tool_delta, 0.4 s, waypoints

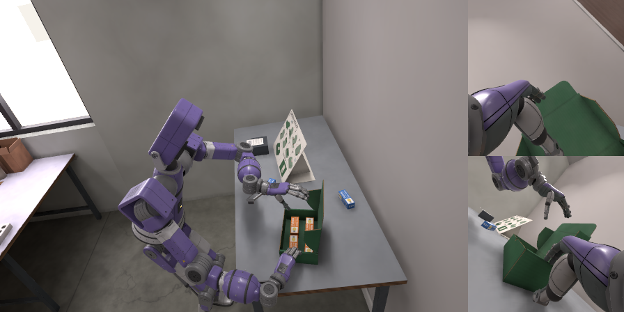R 49 1167 808, 42 70 58, 40 -71 58, 65, tips 15 7 124, 21 86 125, 4 88 125, -12 87 122. L 106 972 953, 67 70 -26, -65 72 25, 96, tips 15 12 123, 21 -105 124, 4 -106 125, -12 -107 122. Base. Camera 1226, -10 58 81, 98 17 0

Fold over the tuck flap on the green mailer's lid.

R502487510505501502485t500500500i500489500m500477496r500500500 L494440530532500500500t500500500i500500500m500500500r500500500 B500500500
